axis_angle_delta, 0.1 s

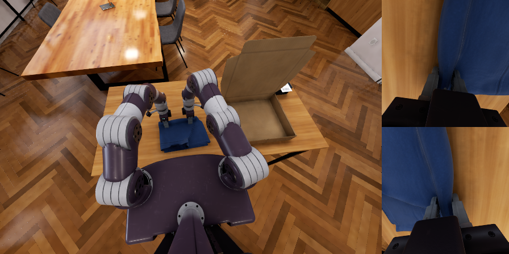R 470 -69 20, -20 0 -98, 98 4 -20, 28. L 464 94 20, -21 -1 -98, -98 -3 21, 29. Base. Camera 6 -9 838, 45 -7 -89, -14 -99 0

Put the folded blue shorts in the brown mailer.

right position: -0.5 -0.1 -0.1; rotation: -0.33 0.94 0.00 1.2; gripper: 1.9
left position: -0.5 0.0 -0.1; rotation: 0.17 0.99 0.00 1.0; gripper: 1.9
base: 0.0 0.0 0.0
